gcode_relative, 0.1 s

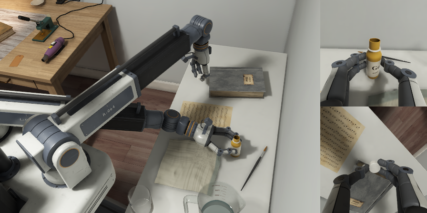R 683 -343 85, 0 0 -100, 60 80 0, 17, tips 0 -17 145, 12 17 146, -12 17 147. L 423 -585 49, 10 -97 -21, -99 -10 0, 25, tips 0 21 145, 12 -21 146, -12 -21 146. Camera -234 -732 971, 57 38 -73, 47 -88 -9

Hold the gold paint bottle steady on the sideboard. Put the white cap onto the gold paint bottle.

T1 G91 G1 X-14.2 Y-14.2 Z8.2 A0.0 B0.0 C3.1 S2.5
T2 G91 G1 X0.0 Y0.0 Z0.0 A0.0 B0.0 C0.0 S10.1
